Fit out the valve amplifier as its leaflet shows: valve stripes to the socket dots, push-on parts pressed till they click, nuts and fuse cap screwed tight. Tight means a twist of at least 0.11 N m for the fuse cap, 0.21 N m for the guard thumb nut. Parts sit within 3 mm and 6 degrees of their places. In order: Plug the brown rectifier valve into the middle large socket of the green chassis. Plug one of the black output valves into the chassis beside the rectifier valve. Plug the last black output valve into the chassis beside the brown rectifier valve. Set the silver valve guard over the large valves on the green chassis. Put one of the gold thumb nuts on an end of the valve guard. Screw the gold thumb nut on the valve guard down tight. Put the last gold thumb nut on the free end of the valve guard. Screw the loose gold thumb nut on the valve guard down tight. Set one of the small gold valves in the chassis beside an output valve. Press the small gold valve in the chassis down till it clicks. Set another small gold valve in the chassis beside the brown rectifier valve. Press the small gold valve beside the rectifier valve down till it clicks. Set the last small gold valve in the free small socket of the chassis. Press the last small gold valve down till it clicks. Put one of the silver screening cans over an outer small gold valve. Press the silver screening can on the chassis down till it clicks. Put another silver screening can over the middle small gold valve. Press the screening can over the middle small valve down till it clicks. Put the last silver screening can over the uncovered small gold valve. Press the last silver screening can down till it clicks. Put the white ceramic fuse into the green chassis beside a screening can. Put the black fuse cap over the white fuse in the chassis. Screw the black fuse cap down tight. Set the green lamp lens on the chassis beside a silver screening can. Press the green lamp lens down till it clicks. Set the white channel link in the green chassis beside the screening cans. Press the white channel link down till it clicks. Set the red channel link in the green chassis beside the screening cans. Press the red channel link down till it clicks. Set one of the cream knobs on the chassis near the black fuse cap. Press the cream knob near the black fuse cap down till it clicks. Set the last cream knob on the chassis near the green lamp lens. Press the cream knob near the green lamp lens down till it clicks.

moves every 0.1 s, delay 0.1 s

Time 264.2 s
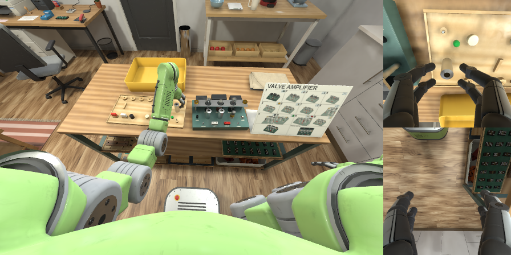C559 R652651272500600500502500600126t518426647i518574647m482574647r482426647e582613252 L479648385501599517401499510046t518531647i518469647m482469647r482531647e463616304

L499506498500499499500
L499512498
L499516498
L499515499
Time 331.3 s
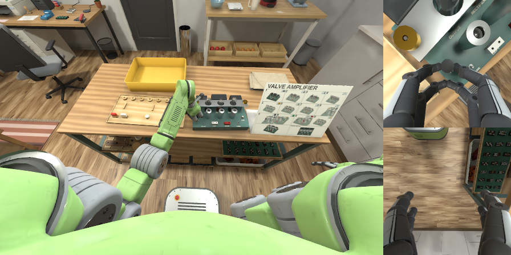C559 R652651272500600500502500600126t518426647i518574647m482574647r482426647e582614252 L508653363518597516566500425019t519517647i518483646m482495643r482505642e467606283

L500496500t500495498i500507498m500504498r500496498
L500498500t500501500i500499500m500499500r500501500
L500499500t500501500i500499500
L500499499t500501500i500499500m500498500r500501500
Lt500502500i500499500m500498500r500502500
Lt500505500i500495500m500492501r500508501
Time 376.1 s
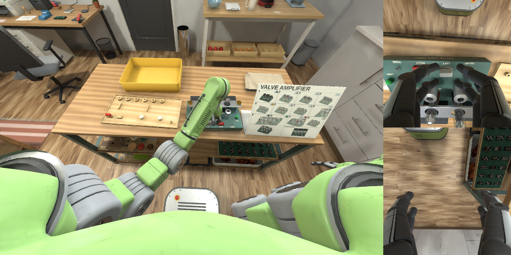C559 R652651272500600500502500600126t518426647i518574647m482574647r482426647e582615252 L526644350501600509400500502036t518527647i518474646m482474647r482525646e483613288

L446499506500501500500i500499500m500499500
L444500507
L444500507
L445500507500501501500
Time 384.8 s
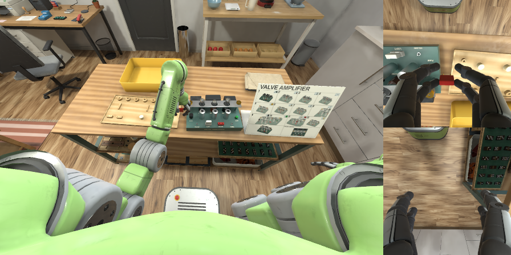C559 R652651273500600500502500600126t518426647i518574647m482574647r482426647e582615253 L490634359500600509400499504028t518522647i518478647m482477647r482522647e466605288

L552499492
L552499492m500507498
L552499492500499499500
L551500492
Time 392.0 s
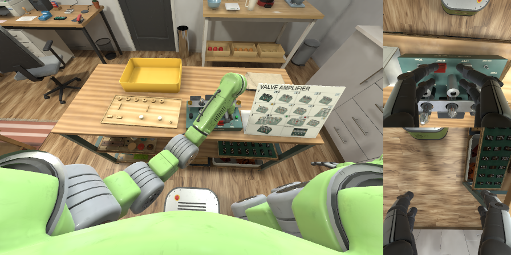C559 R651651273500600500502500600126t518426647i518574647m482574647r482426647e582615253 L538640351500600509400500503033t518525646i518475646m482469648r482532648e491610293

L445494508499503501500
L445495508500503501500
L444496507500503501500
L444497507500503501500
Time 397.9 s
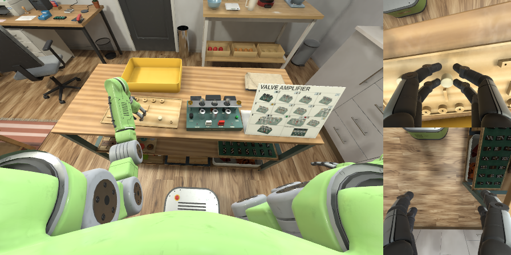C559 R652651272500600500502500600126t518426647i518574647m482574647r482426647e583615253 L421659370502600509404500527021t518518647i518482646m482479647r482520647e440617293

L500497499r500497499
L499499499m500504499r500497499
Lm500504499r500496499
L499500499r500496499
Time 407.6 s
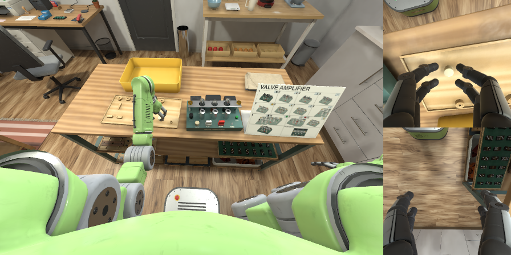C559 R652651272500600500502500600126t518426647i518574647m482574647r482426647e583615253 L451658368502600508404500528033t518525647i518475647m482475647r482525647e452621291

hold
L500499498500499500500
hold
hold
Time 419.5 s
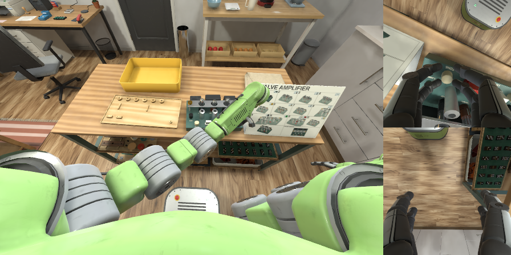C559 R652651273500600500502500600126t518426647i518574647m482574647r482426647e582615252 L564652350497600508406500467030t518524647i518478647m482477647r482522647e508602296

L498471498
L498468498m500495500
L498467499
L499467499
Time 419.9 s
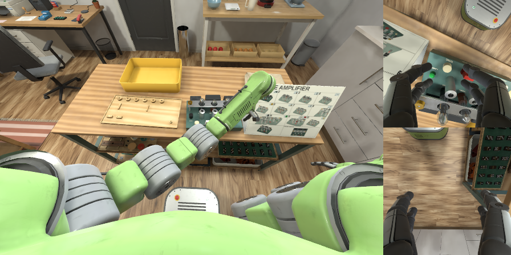C559 R651651273500600500502500600126t518426647i518574647m482574647r482426647e582615253 L565639350498600508406501467060t518538647i518462647m482462647r482538646e509598297

L499463499
L499459499
L499456499
L498461499
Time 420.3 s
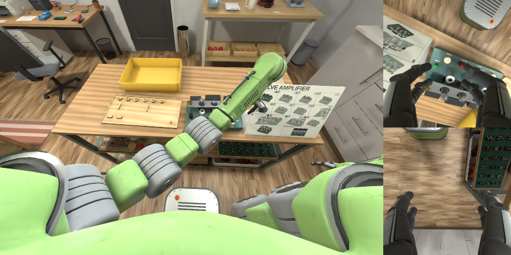C559 R651651272500600500502500600126t518426647i518574647m482574647r482426647e582615252 L565623351498600508406500467061t518538647i518462647m482461647r482538646e510590298

L498477499
L498493498
hold
hold
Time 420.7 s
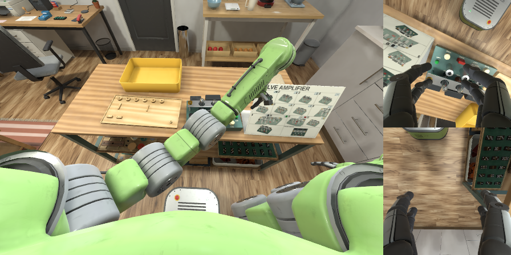C559 R651651273500600500502500600126t518426647i518574647m482574647r482426647e582615253 L565615351497600508406500467061t518538647i518462647m482461647r482538646e511582299

hold
hold
hold
hold
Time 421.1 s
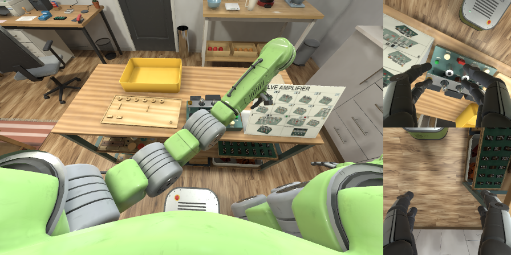C559 R651651272500600500502500600126t518426647i518574647m482574647r482426647e582615253 L565615350497600508406500467061t518538647i518462647m482461647r482538646e511582299

hold
hold
hold
hold
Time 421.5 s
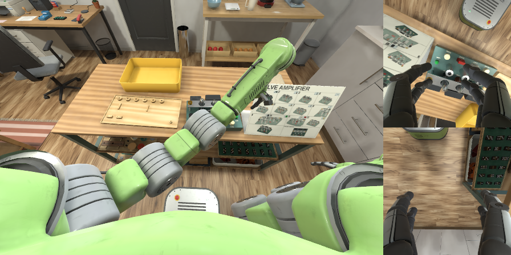C559 R651651272500600500502500600126t518426647i518574647m482574647r482426647e582615253 L565615350497600508406500467061t518538647i518462647m482461647r482538646e511582299

done
